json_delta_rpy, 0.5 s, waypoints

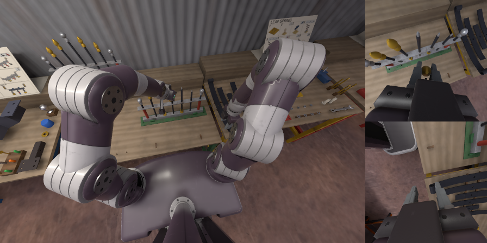R 289 -322 275, -1 0 -100, 100 -2 -1, 46. L 472 -36 360, 48 -26 -84, -48 -88 -1, 24. Base. Camera 6 -14 905, 48 -9 -87, -19 -98 0

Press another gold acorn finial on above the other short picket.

{"right": {"position": {"x": 0.3, "y": -0.3, "z": -0.2}, "rotation": {"roll": 0.0, "pitch": 0.1, "yaw": 0.0}}, "left": {"position": {"x": 81.9, "y": -135.6, "z": -8.3}, "rotation": {"roll": 0.3, "pitch": -0.7, "yaw": -7.6}, "grip": 0.00}, "base": {"forward": -0.2, "left": -0.1, "turn_left": 0.0}}
